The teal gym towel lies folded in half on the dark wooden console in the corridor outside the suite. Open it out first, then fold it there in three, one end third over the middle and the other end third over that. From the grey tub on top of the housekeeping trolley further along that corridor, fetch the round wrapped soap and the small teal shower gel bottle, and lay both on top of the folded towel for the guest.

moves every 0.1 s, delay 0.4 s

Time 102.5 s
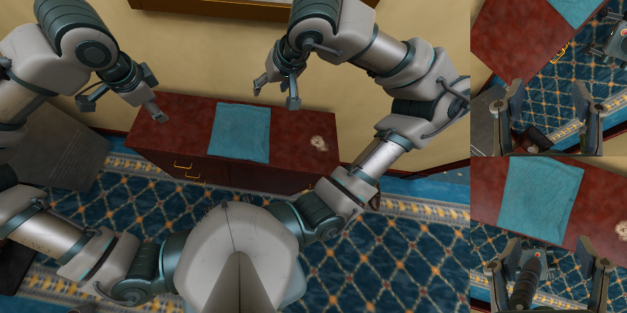C568 R528583336492594533598501521070e605563307 L448583318496597524550523417061e392560260 E484568

L496492493
L500499501
hold
L501499499500500500500
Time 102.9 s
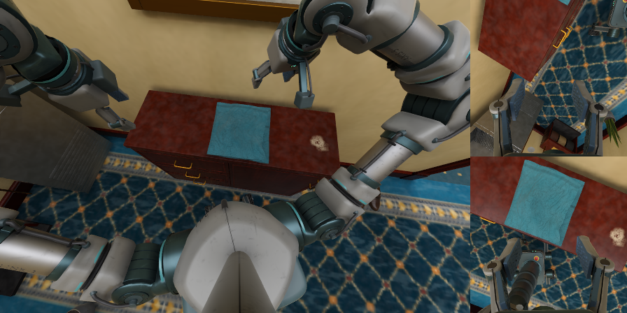C568 R525569330488591541596500528070e602556303 L440569304493596526528526408061e389555248 E484568

R501498497
R501498497
R502498498
hold
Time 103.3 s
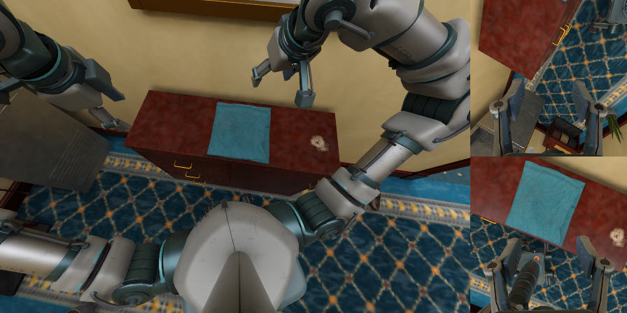C568 R525568330489591540596500528070e602555302 L439569304493597524527525407061e389555247 E484568

hold
hold
E497499
R500499498 E483491
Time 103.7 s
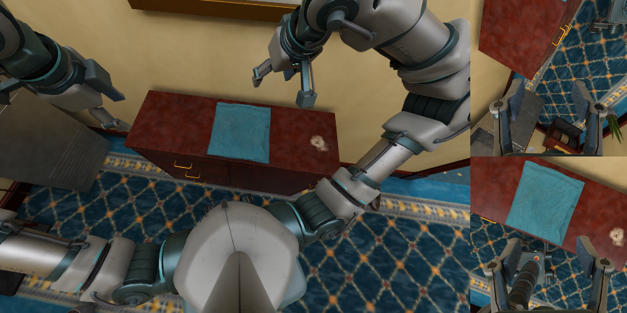C568 R526568330489591540596500528070e602555302 L439569304493597525527526407061e389555247 E484568

E459477
E429460
E400444
E374430
E355419
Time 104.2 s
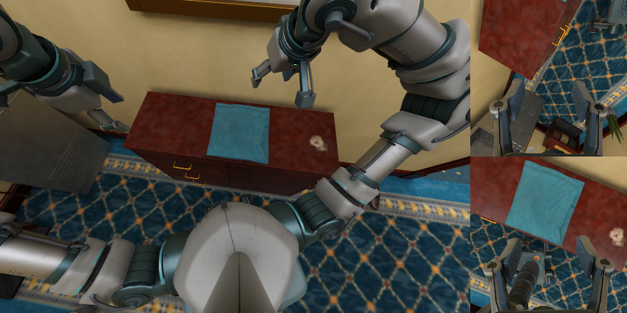C568 R524568330488591540596500530070e601555303 L438569302493597524529526408061e389555245 E483567

E343412
E339409
E343412
E355418
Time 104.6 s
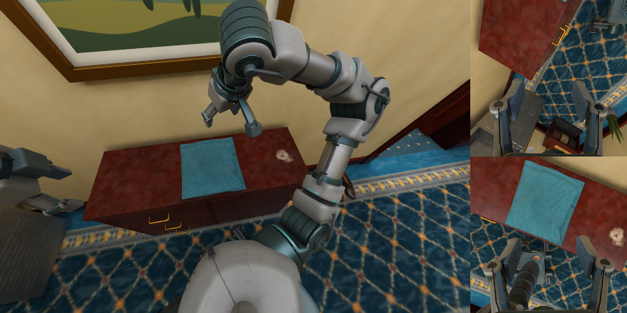C555 R487572326473591533577500563070e568559331 L417572269484597520562526426061e394559197 E461555

E374429
E399443
E430461
E461478
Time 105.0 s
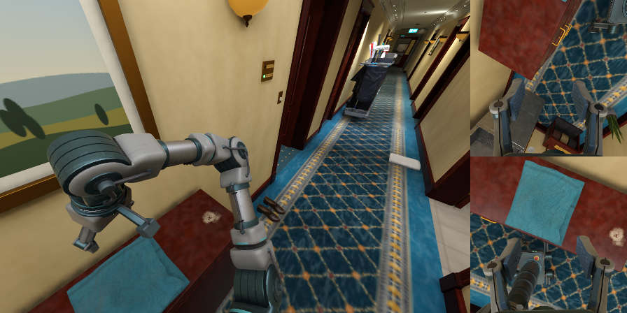C530 R425581282458591504510500599070e479568342 L416582192475597503596526491061e450568124 E416530

hold
hold
hold
hold
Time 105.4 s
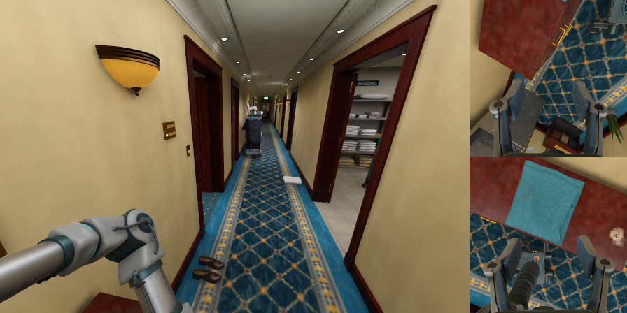C517 R410587245460591488470500595070e436574322 L437587159476597492592526529061e495574110 E393517

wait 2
B499498499
B496490494
B491478486
B485466477
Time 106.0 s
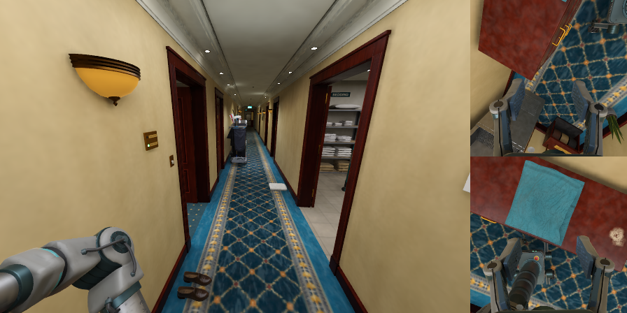C515 R409588239461591485464500593070e430575318 L441588155476597491590526535061e502575110 E390515

B480456470
B477449466
B475447464
B475449464
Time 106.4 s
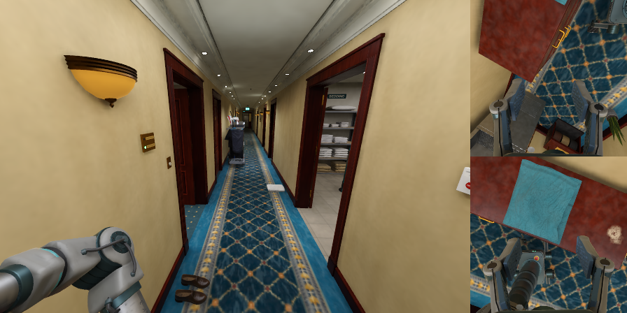C515 R408588241460591486464499593070e429575323 L441589156476597492590525535061e501575115 E390515

B478454467
B482462472
B486472479
B492484488
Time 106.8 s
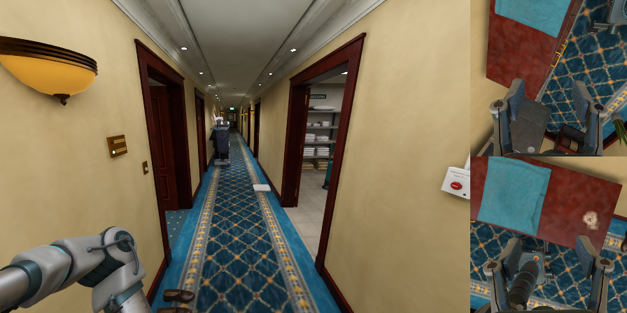C515 R408588242461591485465500594070e430576322 L440588158476597491590526535061e500574113 E390515

B497493495
B498489493
B496476486
B493461478
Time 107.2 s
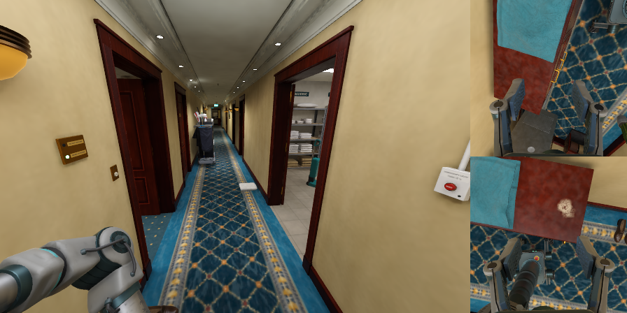C516 R409588238461591484464501593070e431574313 L442587153476597490590526535061e503575105 E390515

R497500519498500500500 B490450472
B488442468
B488441466
B488444466
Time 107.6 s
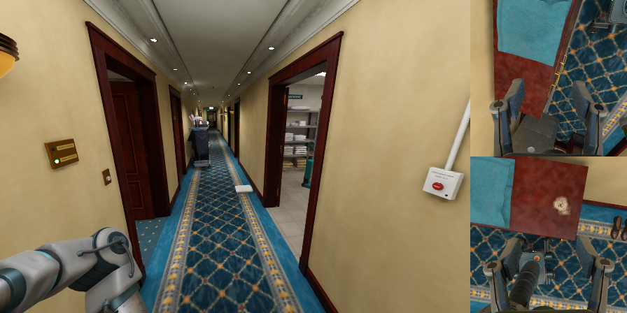C515 R409588239460591487464498593070e429574321 L441589155476597493590525536061e502576113 E390515

B489451468
B490460474
L507500487 B493471481
B496483488
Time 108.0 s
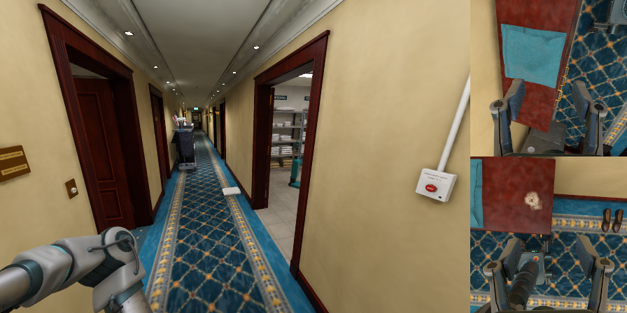C515 R408588243461591485464500593070e429577322 L440588158476597491590526535061e500573114 E390515

hold
B500497500
B500494501
B500488500
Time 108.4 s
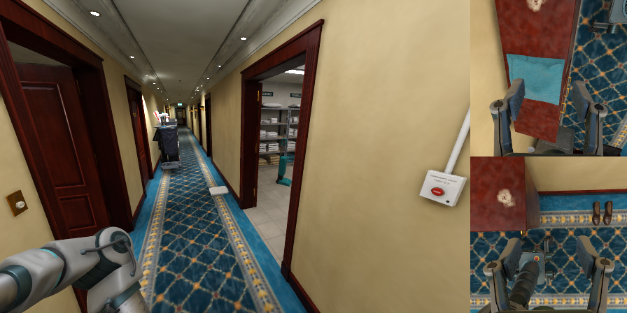C516 R409588237461591484464501593070e431574312 L442587153476597490590526535061e504575104 E390515

B500483500
B500478501
B500475501
B500473500
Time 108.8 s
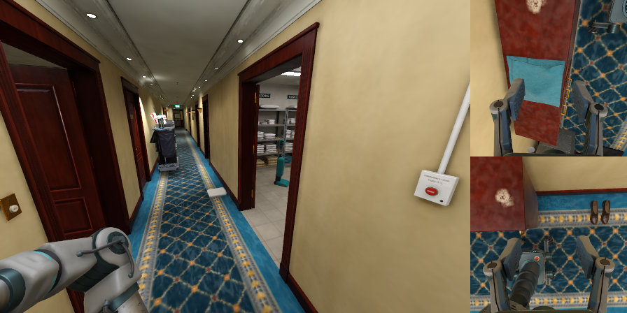C515 R409588238460591486464499593070e430574317 L442589153476597492590525535061e503576109 E390515

B500471500
B500468500
B500464500
B500460501
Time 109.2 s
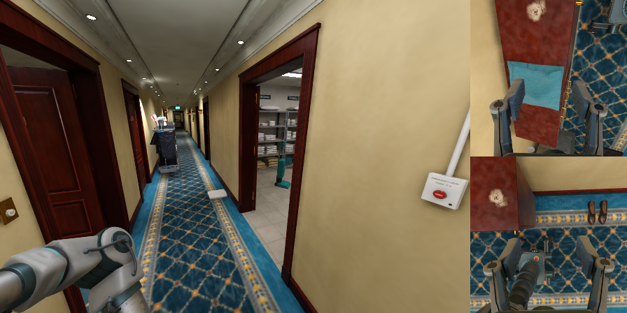C515 R408588241460591485464500593070e429575322 L441588157476597491590526535061e500574113 E390515

B500456501
B500452500
B500449500
B500446500
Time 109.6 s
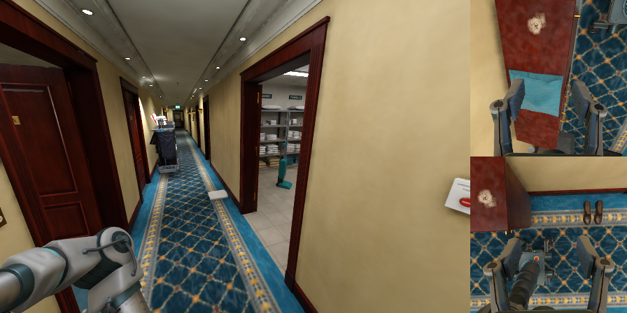C515 R408588240460591485464500593070e429575319 L441588156476597491590526535061e501575111 E390515

B500444501
B501442501
B500440500
B500437500
